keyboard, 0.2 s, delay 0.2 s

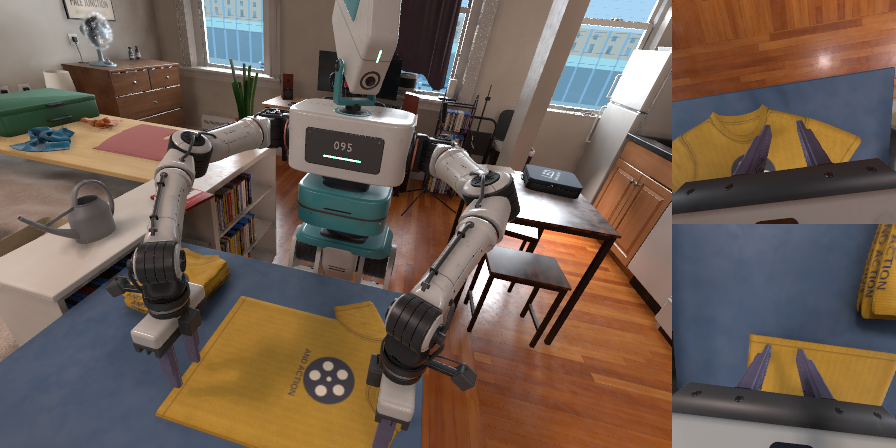R -244 593 408, 0 100 0, 25 0 97, 46. L 133 588 313, 0 100 0, -25 0 -97, 47. Base. Camera 1442, 4 51 86, 100 -9 0

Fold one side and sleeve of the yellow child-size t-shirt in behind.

R> f10 L> f11 x1
